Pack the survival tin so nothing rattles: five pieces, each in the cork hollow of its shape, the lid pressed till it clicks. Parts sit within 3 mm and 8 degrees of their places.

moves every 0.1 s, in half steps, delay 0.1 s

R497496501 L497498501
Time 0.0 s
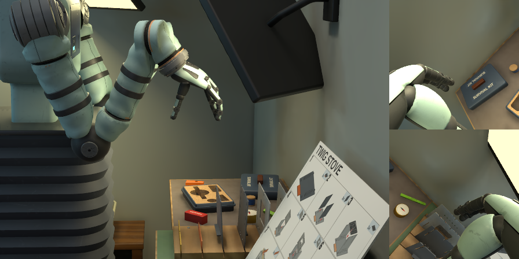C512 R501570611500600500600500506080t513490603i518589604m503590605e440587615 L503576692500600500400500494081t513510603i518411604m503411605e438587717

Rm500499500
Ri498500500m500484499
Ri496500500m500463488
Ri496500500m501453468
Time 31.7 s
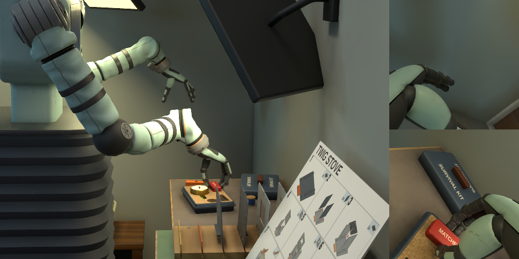C512 R515631678500600500598500521024t512520604i518556605m503557605e454582608 L486594805500600500401500486081t513510603i518411604m503411605e400571773

Ri500508500
Rt500498500i500506500
Ri500501500
hold
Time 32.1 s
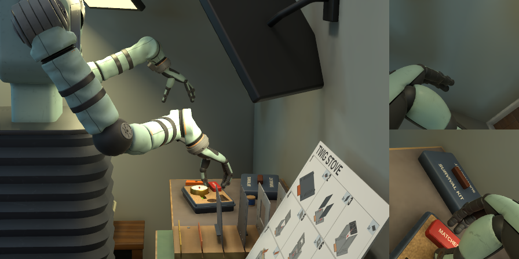C512 R515631678499600500598500521033t512517604i518563605m503562605e454582608 L486594805500600500401500486081t513510603i518411604m503411605e400571773

hold
R497482498i500499500 L499500484501516498500t500495501i500505501m500506500
R498464496 L502504470501532498500t500489501i500511501m500511500
R498438489498502499500 L505508447500536500500t500489501i500513501m500512500
R496418478498504499500e499502487 L507512430500536500500t500488500i500511500m500512500e504510488
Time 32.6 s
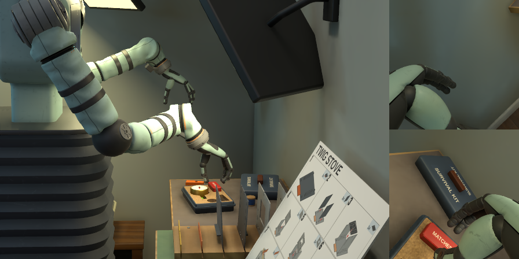C512 R515626677500600500598500521033t512517604i518562605m503562605e454582608 L487595800500600500400500501071t513503605i518420606m504419605e400571773

R494414452500504500500e514494459 L507514422500538500500t500489500i500511500m500512500e506516485
R494420428500504500500e523488431 L508516421500538500500t500489500i500510500m500512500
R494438411500504500500e502498431 L510516419500536500500t500497500i500501500m500501500
R494454399500504500500 L508516421498536499500t501486498i500508499m500504499
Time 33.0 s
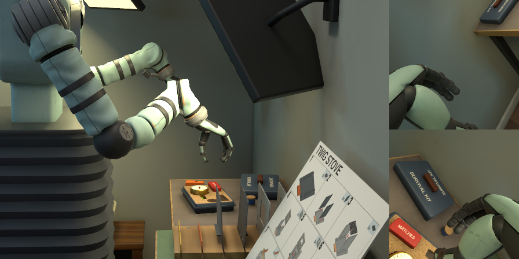C512 R514608666501600500598499518033t512517604i518562605m503562605e456581599 L489599784500600501404500529044t513490605i518433606m504433605e401574770

R496470393500504500500 L506516421497536501500t500497500i500505500m500504500
R497480388499504502500 L506514421499536502500t500497500i500504500
R498486387499506502500 L508514421500536500500t500492499i500506499m500503500e520512485
R500490388 L510516422500536500500t501480495i500513497m500506498e525514481
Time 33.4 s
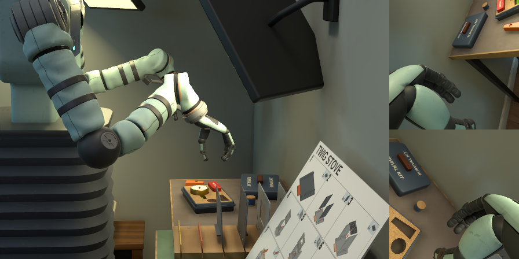C512 R514603642500600500599500515033t512517604i518562605m503562605e450582583 L491603766500600500416500554035t513484604i518438605m504436605e403576768

R502490387500504500500 L508516421498538499500t500502500i500499500m500501500e526512484
R502490387498506499500 L508516421498538499500i500494501e526510487
R500490388 L508516421500536500500t499511502e530510484
R498490390499504502500 L507516422500536500500e532510481
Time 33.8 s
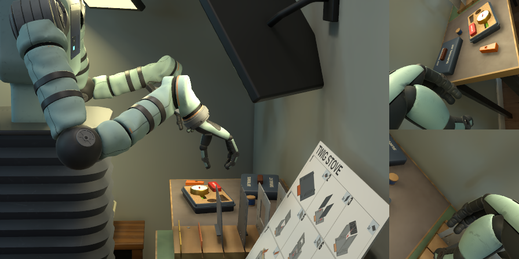C512 R515601618501600500599499511033t512517604i518562605m503562605e443577564 L494608749501600500435500576030t513481604i518439605m504438605e409579764

R497490388500506500500 L507514422500536500500m500499500e535510481
R497490388 L507516422500536500500e538510480
R496490390500504500500 L507516422498536499500e540510477
R495490392499506502500 L509516424498536499500e543508474
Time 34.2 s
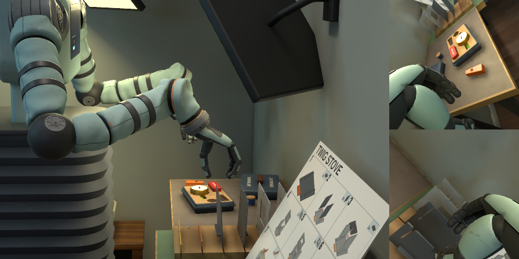C512 R515599593501600500600499509033t512517604i518562605m503562605e433568548 L496612732500600501459500591034t513484604i518438605m504437605e417581760

R491490389 L509518424500536500500e545508470
R488488390498504499500 L507518422500536500500e545506466
R486488390498506499500 L506520424500536500500e547506464
R482490393 L507522427500536500500e546504461
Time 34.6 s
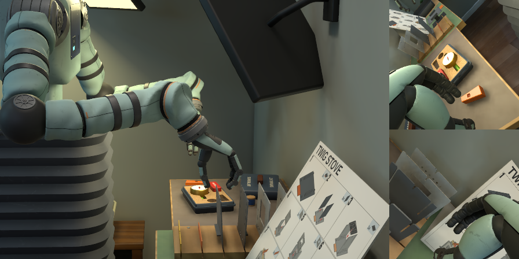C512 R513597568500600500600500505033t512517604i518562605m503562605e424557538 L498617714500600500485500599034t513484604i518438605m504437605e426583754

R479490393500504500500 L507526437500536500500e543502462
R475488393500506500500 L506526449498534499500
R471490397 L503524471498522499500
R468490402497504501500 L498518492
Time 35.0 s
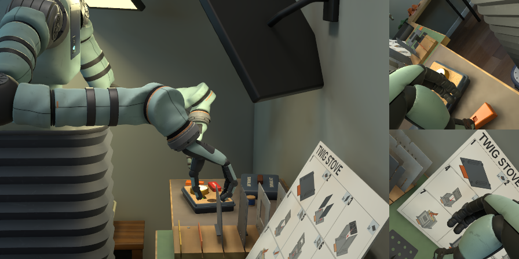C512 R509596544500600501600500502033t512517604i518562605m503562605e414547531 L500623701500600500511500599034t513484604i518438605m504437605e436583745

R468488417498506499500e470480494 L496510502500502500500
R472490435e477490499
R479494456499504502500
R487496474499504502500
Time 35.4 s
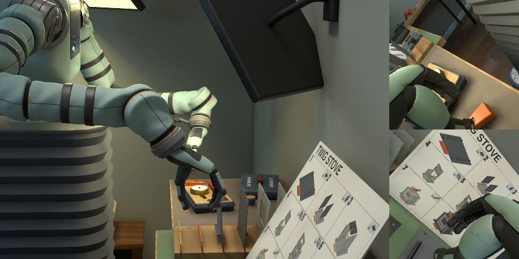C512 R503594527501600501600499499033t512517604i518562605m503562605e407542530 L500626701500600500514500599034t513484604i518438605m504437605e437583744

hold
hold
hold
R496496502
hold
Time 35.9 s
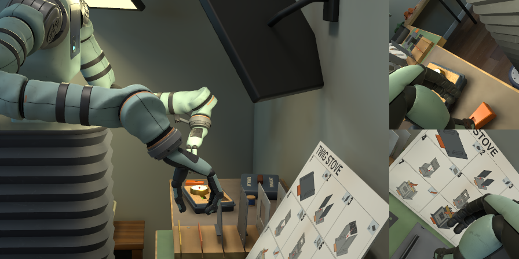C512 R502594525500600500600500498033t512517604i518562605m503562605e406541529 L500626701500600500513500599034t513484604i518438605m504437605e437583744

R499496502500502500500
R499496502 L498498503
hold
hold
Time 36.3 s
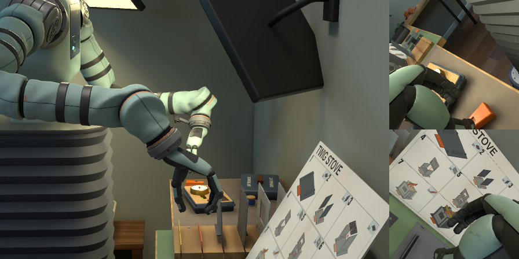C512 R502594524500600500600500497033t512517604i518562605m503562605e406541529 L500626701500600500513500599034t513484604i518438605m504437605e437583744

L499498502
hold
L499502502t500499500
L499508502t500492499i500505499m500502499
L501518503t500498500i500502500m500502500
L502530504t500495500i500503500m500502500
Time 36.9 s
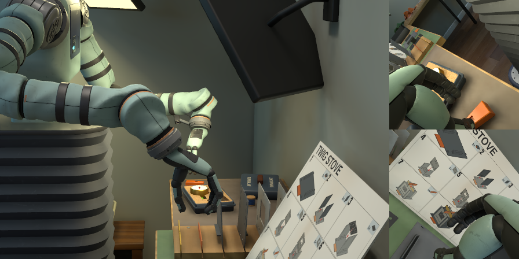C512 R502594524500600500600500497033t512517604i518562605m503562605e406541529 L500627701500600500513500599032t513482604i518439605m504437605e437583744

L503534502t501488497i500508498m500505499
L501530503t500499500i500501500m500501500
L499520502t500505501i500497501
L499512502
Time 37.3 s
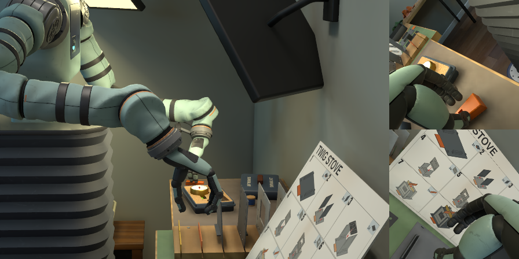C512 R502594524500600500600500497033t512517604i518562605m503562605e406541529 L501634701500600500513500599018t513474603i518445604m504441604e437584741

L499506502
hold
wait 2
Lt500494500i500506500m500504500
hold
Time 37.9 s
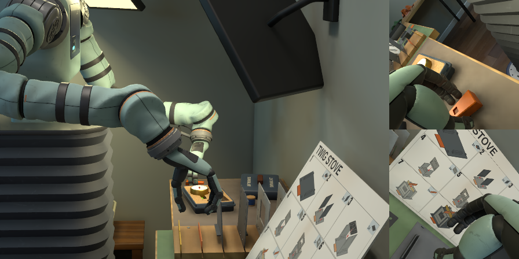C512 R502594524500600500600500497033t512517604i518562605m503562605e406541529 L501636701500600500513500599028t513481605i518440605m504440605e437584740

L497496501i500506500m500504500
Lt500496500i500506500m500504500
Lt500496500i500506500m500504500
Lt500501500i500501500m500504501
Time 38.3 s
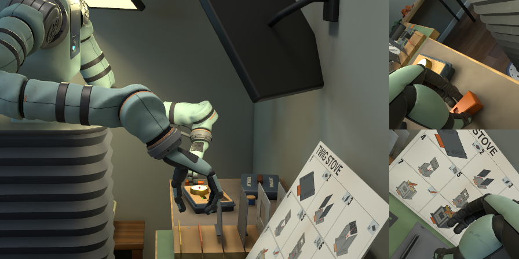C512 R502594524500600500600500497033t512517604i518562605m503562605e406541529 L501636701500600500513500599017t513475605i518447606m504445605e437584740

Lm500504500
Li500500499m500505500
Lt500498499i500503499m500501499
Lt500492498i500506498m500501499
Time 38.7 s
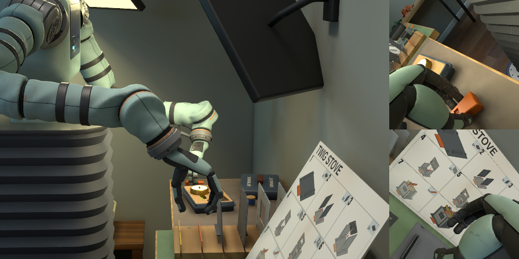C512 R502594524500600500600500497033t512517604i518562605m503562605e406541529 L501636701500600500513500599016t513477605i518448606m504449606e437584740

Lt501487497i500508498m500502499
Lt501484495i499510497m500504498
L499490502t501485496
L499478502497500501500
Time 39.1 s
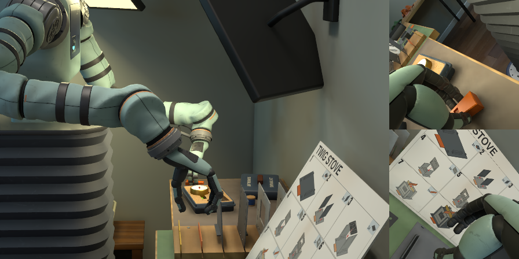C512 R502594524500600500600500497033t512517604i518562605m503562605e406541529 L501636701500600500513500599013t513475604i518449605m503449605e437584740

L499468502497490501500
L499464497500476500500t502486496e482508502
L502464489500466500500e476512496
L504466483500462500500e480512491
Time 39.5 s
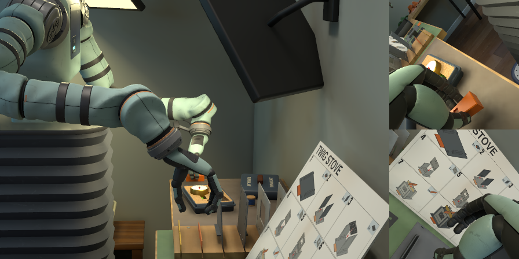C512 R502594525500600500600500497033t512517604i518562605m503562605e406541529 L501630701500600500505500600013t512475604i517449606m503449605e435584742

L508472478499462502500
L511478474500462500500
L512482472500462500500
L512484472498464499500
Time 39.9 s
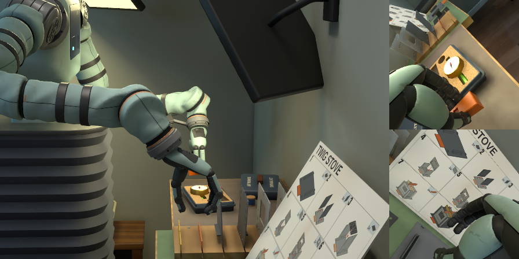C512 R502594524500600500600500497033t512517604i518562605m503562605e406541529 L503625696500600500476500597013t513475604i517449606m503449605e431587739

L512488469498464499500e492504487
L512490469500462500500e496502492
L512492469500462500500e500502493
L513494467500462500500e501504488
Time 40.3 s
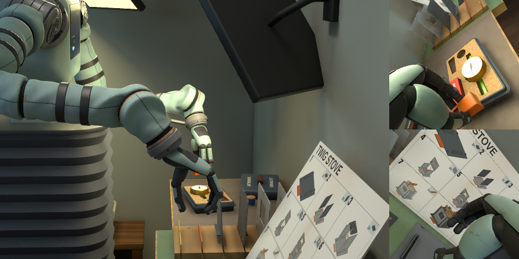C512 R502594524500600500600500497033t512517604i518562605m503562605e406541529 L506622689499600500449500586013t513475604i517449606m503449605e429588735

L513494467500464500500e504502488
L511496466498464499500e507498493
L513496467498462499500e513496495
L512496469500462500500e517496490
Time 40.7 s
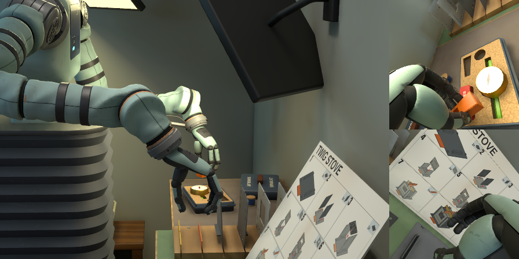C512 R502594524500600500600500497033t512517604i518562605m503562605e406541529 L509622681499600499427500568013t513475604i517449606m503449605e431588733

L512498469500462500500e517496485
L513498467500462500500e521496480
L513498467500462500500e523494477
L513498467500464500500e525492474
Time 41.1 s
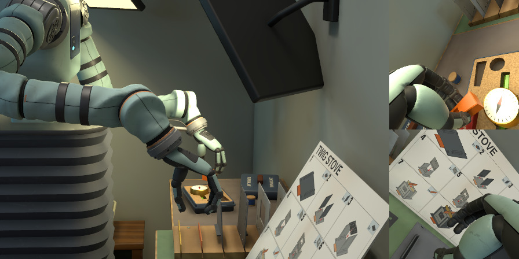C512 R502594524500600500600500497033t512517604i518562605m503562605e406541529 L513622674499600499410500544013t513475604i517449606m503449605e435587730

L511498466500464500500e528492470
L511498466500462500500e529490469
L513498467500462500500e531488466
L513500470498462499500e528486459
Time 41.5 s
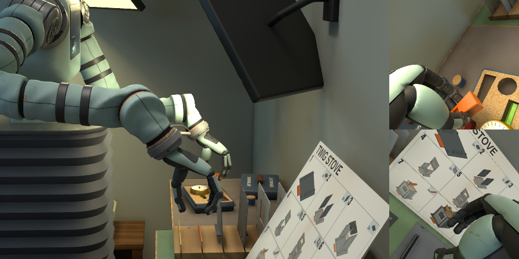C512 R502594524500600500600500497033t512517604i518562605m503562605e406541529 L516622666499600500401499517013t513475604i517449606m503449605e441585724

L512502469498462499500e518488446
L510504468500462500500e520484443
L508506474501468498500e523482455
L506510485501478498500e518486471
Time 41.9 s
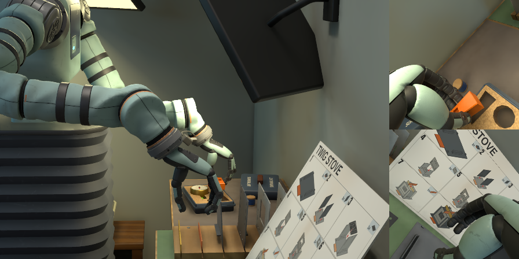C512 R502594524500600500600500497033t512517604i518562605m503562605e406541529 L519623659499600499401499488013t513475604i517449606m503449605e446582713

L502510494500488500500e510492485
R498496503
Lt501486496i500511496m500503499
hold
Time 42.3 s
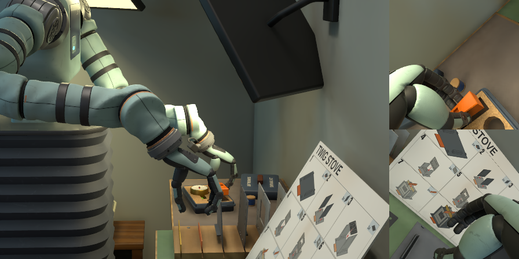C512 R502594524500600500600500497033t512517604i518562605m503562605e406541529 L520625657500600500403500477013t513475604i517449606m503449605e449580709

hold
L499500502500498500500
L501504503500494500500
L502506501500492500500e511494498
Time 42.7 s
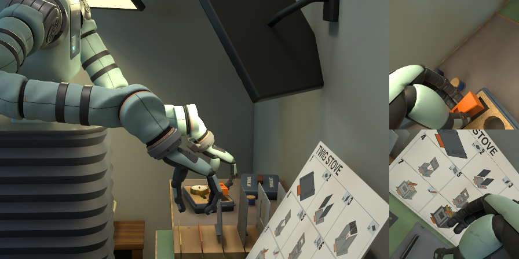C512 R502594524500600500600500497033t512517604i518562605m503562605e406541529 L520626657500600500403500476013t512475604i518450605m503449605e449580709

L501508503e515492503
L501508503e511492505
L499506502e511492505
L499506502e511494505
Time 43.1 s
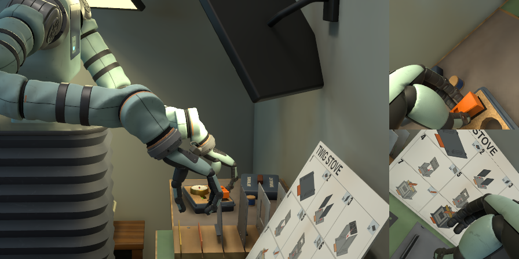C512 R502594524500600500600500497033t512517604i518562605m503562605e406541529 L521628657500600500404500473013t512475604i518450605m503449605e451579709

L498506503e509494504
L498506503e508494503
L497506501e504496501
L497506501
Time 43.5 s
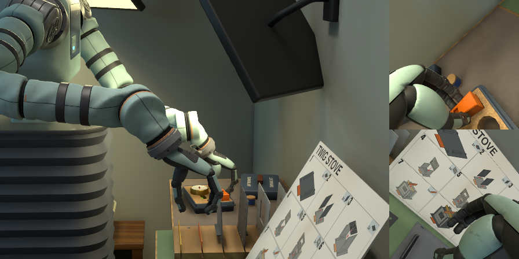C512 R502594524500600500600500497033t512517604i518562605m503562605e406541529 L521630657500600500404500473013t512475604i518449605m503449605e453578711

hold
hold
Lt502488497i499509497m500503499
Lt501495499i499504499m500501500
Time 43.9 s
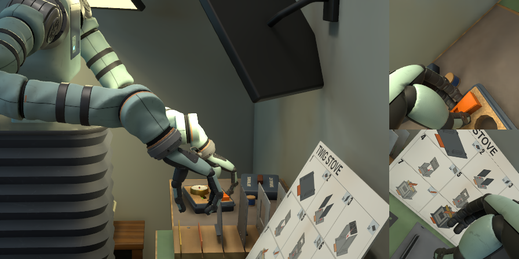C512 R502594524500600500600500497033t512517604i518562605m503562605e406541529 L520631657500600500404500473013t512475604i518449605m503449605e453578711

Lt500501500i500499500m500499500
Lm500499500
Lt500502500i500499500m500498500
Lt500502500i500498500m500497500
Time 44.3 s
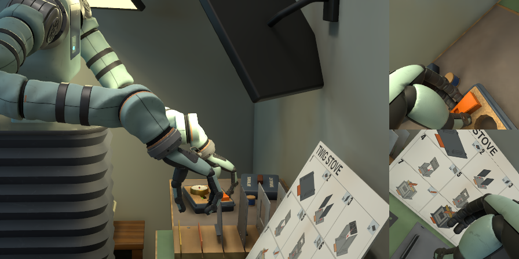C512 R502594524500600500600500497033t512517604i518562605m503562605e406541529 L520631657500600500404500473016t512476605i518448606m503448605e453578711

Lt500504500i500495500m500495500
Li500494500m500495500
Lm500496500
Li500496500
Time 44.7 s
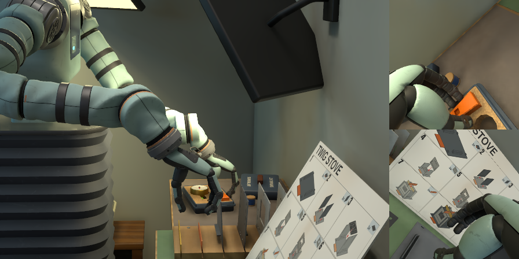C512 R502594524500600500600500497033t512517604i518562605m503562605e406541529 L520631657500600500404500473023t512480605i518444605m503443605e453578711

hold
Li500497500
hold
hold
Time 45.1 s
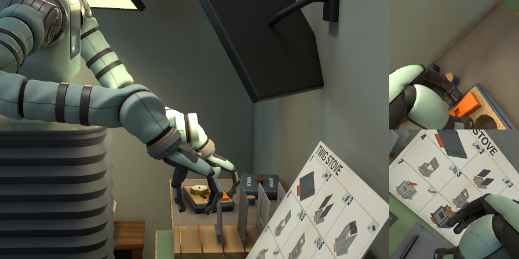C512 R502594524500600500600500497033t512517604i518562605m503562605e406541529 L520631657500600500404500473027t512480605i518441605m503441605e453578711

L497484501t501501500m500498500
L499470502498502499500t501506500i500495500m500492500
L505458503498514499500t500508500i500493500m500492500
L513452506500528500500
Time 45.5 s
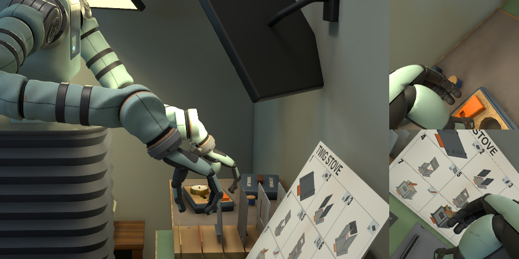C512 R502594524500600500600500497033t512517604i518562605m503562605e406541529 L521627657500600499403500475034t513483605i518437605m503437605e453578711

L528458512501534498500
L542472517500536500500
L549486517500538500500
L550496515500536500500e544460531
